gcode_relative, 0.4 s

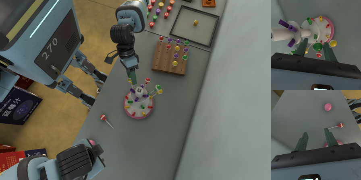R 411 -345 1008, 0 -1 -100, -87 49 0, 50. L 414 4 985, 35 -44 -82, -63 54 -56, 47. Base. Camera 532 -232 1609, -13 29 -95, 93 37 -1

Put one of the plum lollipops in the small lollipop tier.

T2 G91 G1 X4.9 Y37.0 Z18.9 A2.6 B2.0 C0.0 S47.4
